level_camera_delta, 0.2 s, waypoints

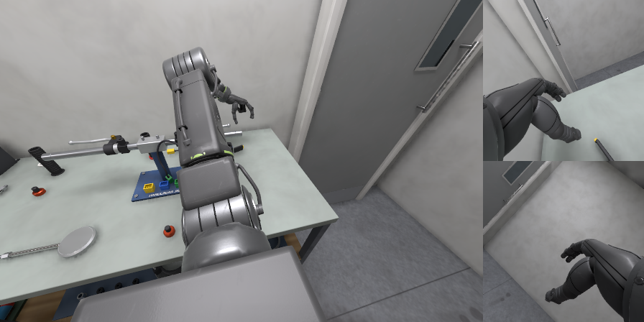R 494 310 -266, 56 77 30, 68 -64 36, 65, tips 13 0 105, 20 78 105, 5 78 105, -8 34 55, -18 33 50. L 11 320 666, 25 95 -20, -90 15 -42, 63, tips 13 -2 104, 20 -78 106, 5 -77 105, -8 -34 55, -18 -33 50. Base. Head 77 40. Camera 470, 0 65 76, 100 0 0

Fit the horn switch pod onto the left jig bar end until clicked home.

R500500500500500500501t500499500m500500500r500500499l501500499 L465527485505519515501t500500500i500500500m500500500r500500500l500500500 B500500500 E500500
